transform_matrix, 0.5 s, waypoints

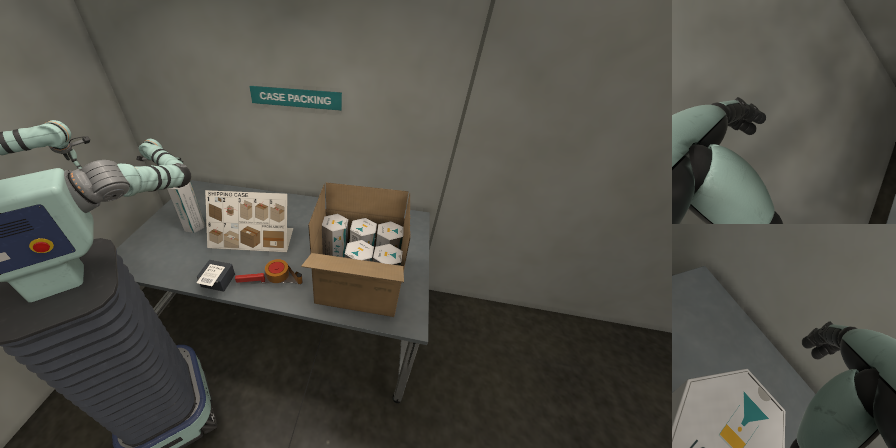R 573 -422 346, -1 1 -100, 77 -64 -1, 81, tips 13 -31 89, 18 110 90, 4 111 91. L 473 -99 526, 3 -2 -100, -96 -29 -2, 81, tips 13 32 89, 18 -110 90, 4 -111 90. Base. Camera -1017 -430 1157, 66 -39 -64, -51 -86 0
right matrix: 0.636 0.772 -0.009 0.573 0.772 -0.636 0.005 -0.422 -0.001 -0.010 -1.000 0.346; gripper: 0.081; thumb: 0.013 -0.031 0.089; index: 0.018 0.110 0.090; middle: 0.004 0.111 0.091
left matrix: 0.291 -0.956 0.025 0.473 -0.956 -0.291 -0.019 -0.099 0.025 -0.019 -1.000 0.526; gripper: 0.081; thumb: 0.013 0.032 0.089; index: 0.018 -0.110 0.090; middle: 0.004 -0.111 0.090
base: 0.000 0.000 0.000

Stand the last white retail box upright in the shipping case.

right matrix: 0.635 0.773 -0.003 0.573 0.773 -0.635 0.004 -0.421 0.001 -0.005 -1.000 0.337; thumb: 0.013 -0.031 0.088
left matrix: 0.291 -0.956 0.025 0.473 -0.956 -0.292 -0.019 -0.099 0.025 -0.018 -1.000 0.526; middle: 0.003 -0.111 0.090
